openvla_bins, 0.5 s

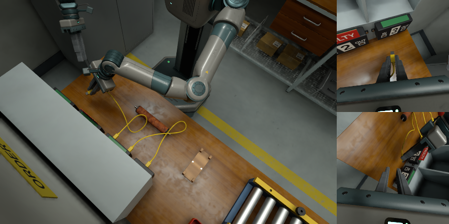R -398 -249 962, 7 88 46, -8 47 -88, 22. L -357 -101 975, -58 34 74, -48 -88 3, 14. Base. Camera 965, 6 -40 -91

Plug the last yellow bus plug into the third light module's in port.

93 93 127 152 106 166 44 101 147 132 84 116 75 2 128 128 128
